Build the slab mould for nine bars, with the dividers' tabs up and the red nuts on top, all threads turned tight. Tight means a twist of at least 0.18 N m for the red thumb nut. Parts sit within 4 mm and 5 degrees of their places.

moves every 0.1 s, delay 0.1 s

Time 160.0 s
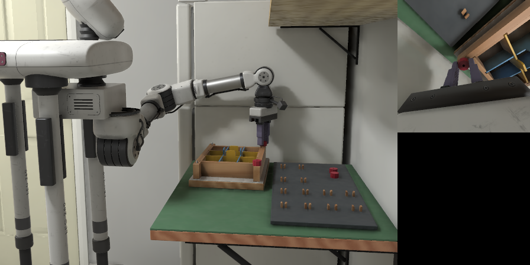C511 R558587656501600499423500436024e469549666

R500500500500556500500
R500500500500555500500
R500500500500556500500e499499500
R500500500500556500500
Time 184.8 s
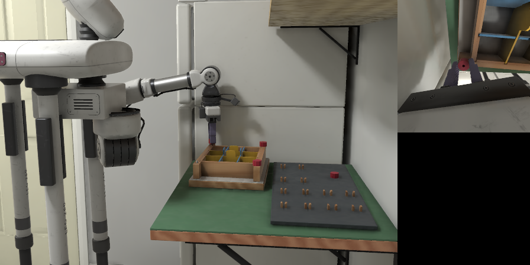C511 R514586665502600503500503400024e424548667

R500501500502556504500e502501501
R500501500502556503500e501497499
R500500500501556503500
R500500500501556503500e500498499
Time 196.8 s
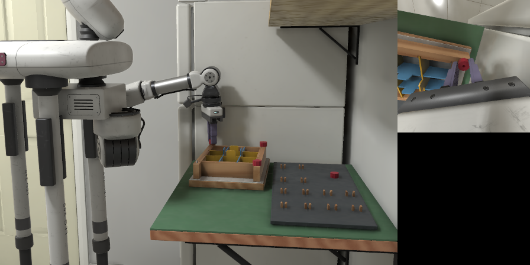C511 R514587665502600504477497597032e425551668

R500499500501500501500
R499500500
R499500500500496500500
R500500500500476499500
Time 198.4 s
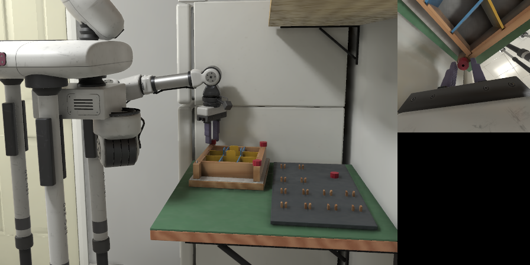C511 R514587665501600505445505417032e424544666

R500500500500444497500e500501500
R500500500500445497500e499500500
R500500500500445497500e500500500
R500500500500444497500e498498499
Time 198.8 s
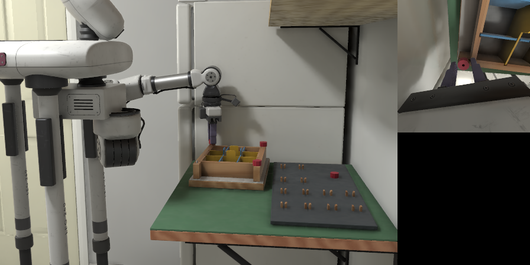C511 R514587665501600505525504403032e424544666

R501500500500448497494e500500500
R500500500500467498500
hold
hold
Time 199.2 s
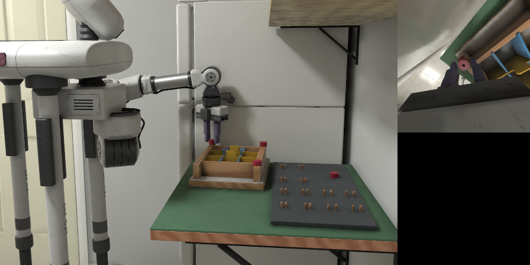C511 R514587665501600505576502435032e424544666

hold
hold
hold
R500500500500500500494
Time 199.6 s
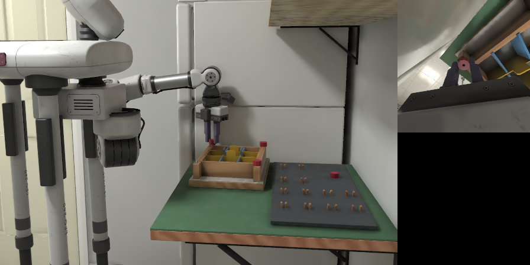C511 R514587665501600505575502434026e424544665

hold
hold
hold
R500500500500500500494
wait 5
R500501500
hold
hold
R500501500500523501500
R500501500500546503500
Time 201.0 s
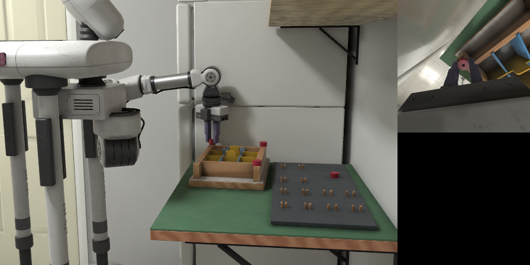C511 R514587665502600505573502431024e423545666

R500501500501555504500e505509504
R500501500501556504500e503501501
R500501500502556504500e501499500
R500501500502556504500e501495499
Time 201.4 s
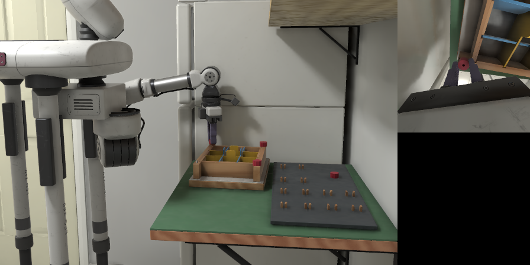C511 R514587665502600503501503400024e424548667

R500501500502557504500
R500501500502557503500e500497499
R500501499502556503500e500497499
R500501499502556503500e501497499
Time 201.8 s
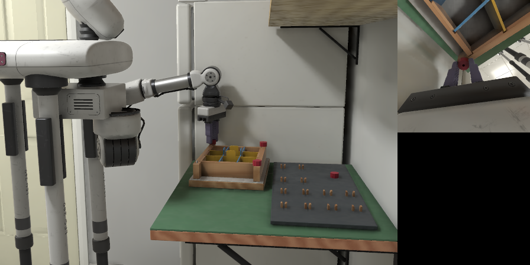C511 R514587665502600504426504433024e424548667

R500501499501556503500e500497499
R500501499501556504500
R499501499501556504500e501499500
R499501499500556504500e501499500
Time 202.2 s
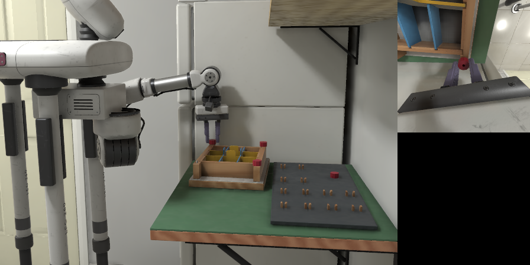C511 R514587665502600505401502511024e424548667

R499501499500556505500e501496499
R499501499501556505500e502496499
R499501499501556505500
R499501499502552505510
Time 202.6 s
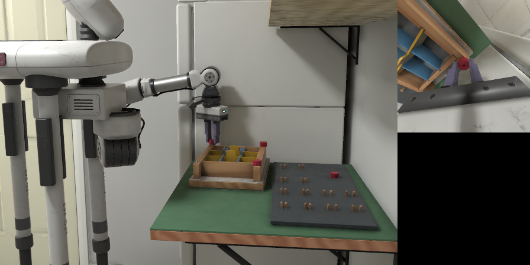C511 R514587665504600504441499581024e424549667

R499501499502533504508
hold
R499500500
R499500501501496501500
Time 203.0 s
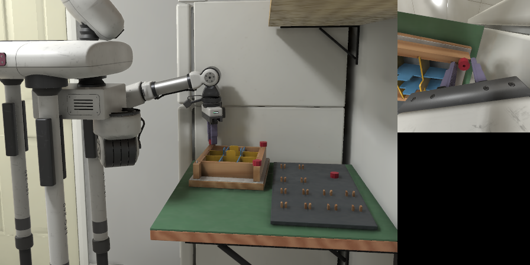C511 R514587665502600504477497597034e425552668

R500500500500477500500
R500500500500456498500
R500500500500446497500e495481493
R499500500499444497500
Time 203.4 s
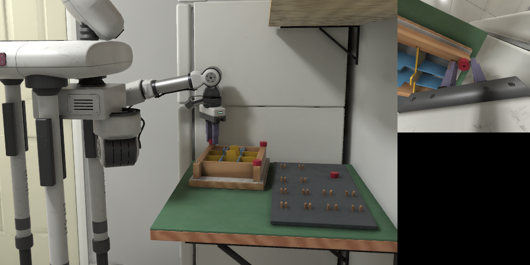C511 R514587665501600505446496584032e425549667

R500499500499444497500e498492497
R500499500500444497500e500499500
R500500500500445497500e499500500
R500500500500445497500e500500500
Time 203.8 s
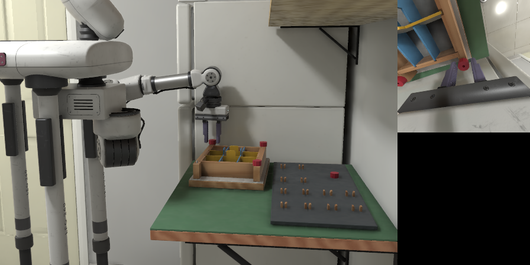C511 R514587665501600505400501506032e424544666

R500500500499444497500e500502501
R501500500499444497500e500503501
R500500500500444497500e500501500
R500500500500444497500e499500500
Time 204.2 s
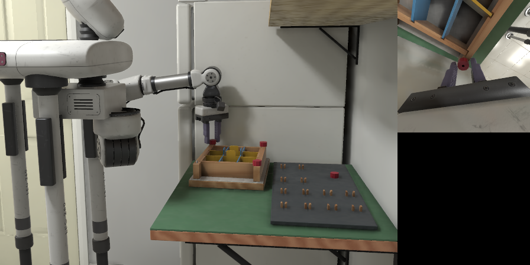C511 R514587665501600504429504430032e424545666

R500500500500444497500e499502501
R500501500500444497500e499500500
R500500500500445497500e499500500
R500499500499445497500e499501500
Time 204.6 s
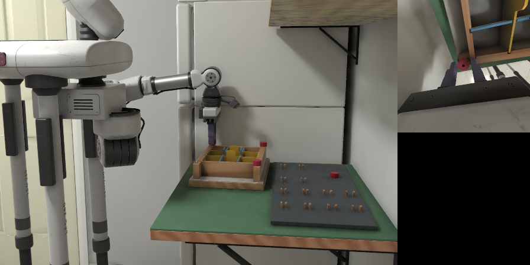C511 R514587665501600505494505400032e424545666

R500500500499444497500e500501500
R500500500500448497494e500503501
R500500500500467498500
R500500500500488499500
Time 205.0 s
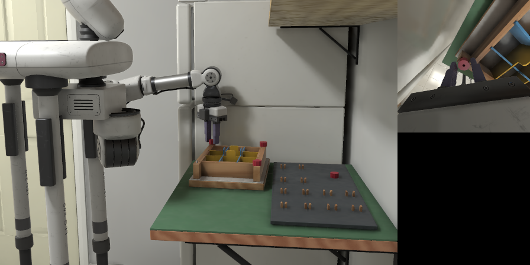C511 R514587665502600505573502431032e424545666

hold
R500500500500500500494
hold
hold
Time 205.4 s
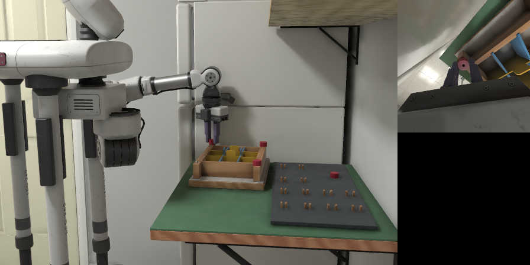C511 R514587665502600505576502435024e424545666

R500500500
R500500500500500500494
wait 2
R500500500501524502500
R500500500501547503500
R500500500501555504500e503504502
R500500500502556504500
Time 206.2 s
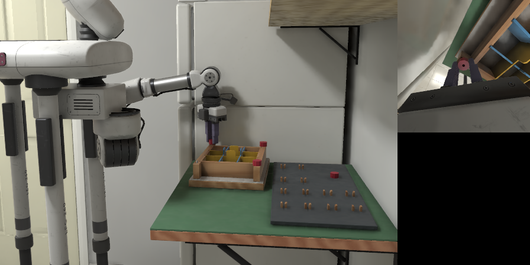C511 R514587665503600504550502413024e424549667

R500500500502556504500e500493498
R500500500502556504500
R500500500502556504500e501495499
R500500500502556503500e502496499
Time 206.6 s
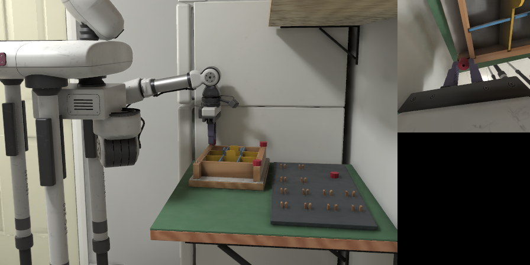C511 R514587665502600503469504405024e424549667

R500500499502556503500
R500500499502556503500e500497499
R500500499501556503500
R500500499501556504500e500496499
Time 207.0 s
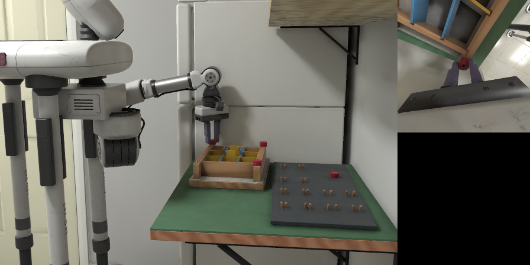C511 R514587665502600504409503460024e424548667

R499500499501556504500e501496499
R499500499501556504500e501499500
R499500499501556505500e502496499
R499500499501556505500
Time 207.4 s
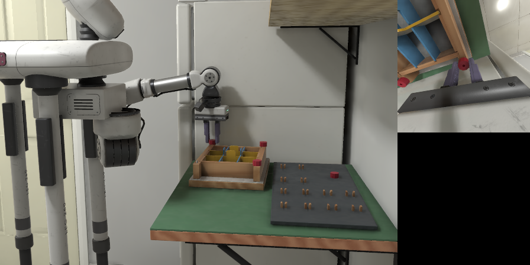C511 R514587665503600505414501550024e423548667

R499500499501556505500
R499500499502552505510e506509504
R499500499502532504508
R499500500502512503500
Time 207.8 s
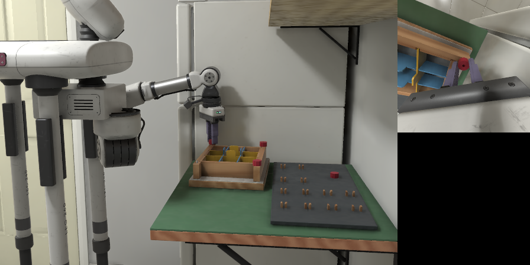C511 R514587665504600504467498594024e424552668

hold
R499500500501496501500
R500500500500476500500
R500500500499456498500
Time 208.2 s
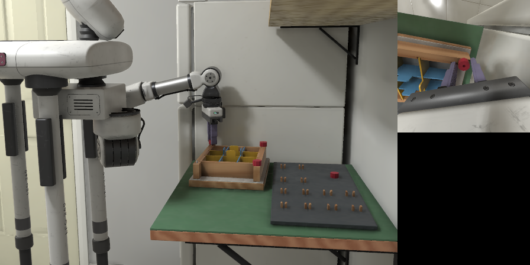C511 R514587665502600505471496596032e425551668

R500500500500446497500
R500500500500444497500
R500500500499444497500
R499500500499444497500e498495498
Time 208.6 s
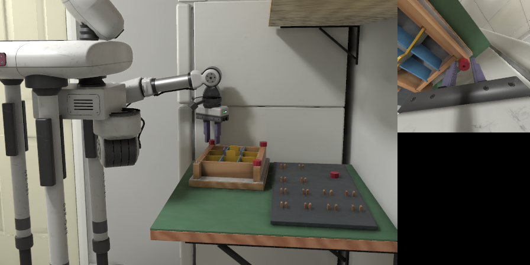C511 R514587665501600505417498555032e424546666

R500500500500444497500e499499500
R500500500500445497500e500501500
R500500500499445497500e500499499
R500500500499444497500e499500500
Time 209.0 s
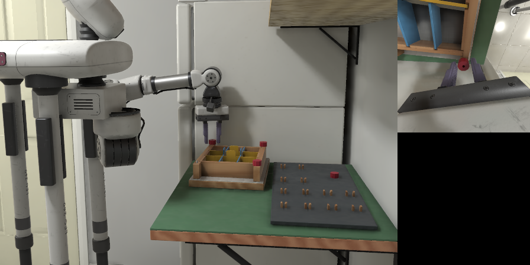C511 R514587665501600505403502475032e424544666

R500500500500444497500e500501501
R500500500500444497500e500500500
R500500500500444497500e499501500
R500500500500444497500e500503501
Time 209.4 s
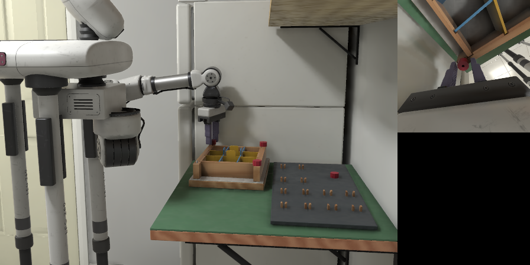C511 R514587665501600505463505407032e424544666

R501500500500444497500e500502501
R501500500499444497500e499500500
R500500500499445497500e498498499
R499500500500448497494e499501500
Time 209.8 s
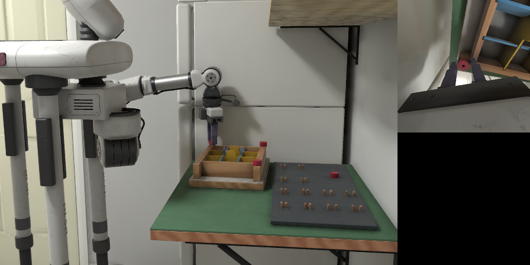C511 R514587665501600504545503411032e424544666

R500500500500467498500
hold
hold
R500500500500500500494
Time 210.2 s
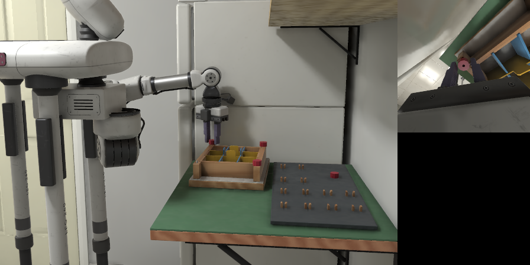C511 R514587665502600504576502435026e424545666

hold
hold
hold
R500500500501523502494
R500500500501547503500
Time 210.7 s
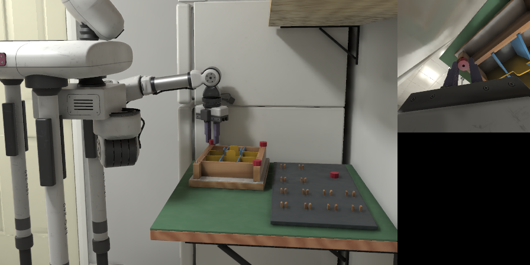C511 R514587665502600504576502435024e424545666

R500500500501555504500e502504502
R500500500502556504500e503498500
R500500500502556504500e502495499
R500500500502556504500e502495499
